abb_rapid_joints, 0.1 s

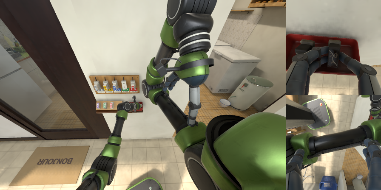R joints 4 78 131 -5 112 3, 258 -224 1312, 2 1 -100, 98 -19 1, 126, tips 0 -75 146, 12 74 147, -12 74 147. L joints -34 32 74 37 -62 79, 676 -223 866, 65 -28 -71, -39 -92 0, 16, tips 0 17 144, 12 -16 146, -12 -16 146. Torso joints 514. Base. Camera 111 -36 1530, 68 -31 -67, -41 -91 0
T_ROB_R: MoveAbsJ [4.3,78.4,131.1,-5.2,111.6,2.6], vmax, fine, tool0;
T_ROB_R: g_MoveTo 126.1;
T_ROB_R: Set_thumb [0.0,-74.8,145.6];
T_ROB_R: Set_index [11.5,73.6,146.7];
T_ROB_R: Set_middle [-11.5,73.6,146.7];
T_ROB_L: MoveAbsJ [-33.6,32.4,74.4,37.1,-62.3,79.2], vmax, fine, tool0;
T_ROB_L: g_MoveTo 15.6;
T_ROB_L: Set_thumb [0.0,17.0,144.1];
T_ROB_L: Set_index [11.5,-15.7,146.2];
T_ROB_L: Set_middle [-11.5,-15.7,146.4];
Set_torso [513.8];
Set_base [0.0,0.0,0.0];

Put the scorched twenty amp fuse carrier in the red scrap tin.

T_ROB_L: MoveAbsJ [-33.6,32.3,74.5,37.1,-62.3,79.2], vmax, fine, tool0;
T_ROB_L: g_MoveTo 18.9;
T_ROB_L: Set_thumb [0.0,19.4,144.2];
T_ROB_L: Set_index [11.5,-18.1,146.3];
T_ROB_L: Set_middle [-11.5,-18.1,146.5];
Set_base [-0.2,0.1,0.0];
